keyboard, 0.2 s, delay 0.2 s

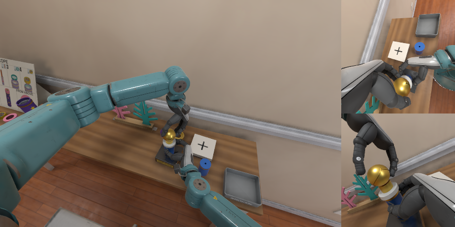R -2 557 347, -74 37 57, 61 0 79, 35, tips 17 23 124, 22 73 125, 5 73 125. L -1 465 353, -48 80 -36, -64 -60 -48, 57, tips 15 -11 124, 21 -82 125, 4 -83 126. Base. Camera 1422, 0 71 70, 100 0 0

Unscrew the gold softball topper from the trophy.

R> x15 L> a1 s1 e24
